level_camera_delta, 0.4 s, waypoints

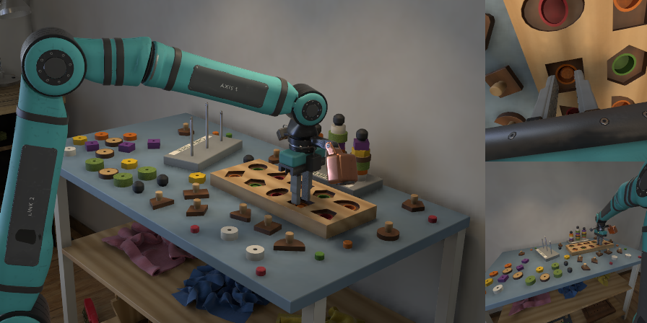R 144 642 1511, 0 100 0, 73 -1 69, 24. Camera 1512, 0 34 94, 100 -1 0

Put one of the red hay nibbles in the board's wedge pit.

R476466433500500500512
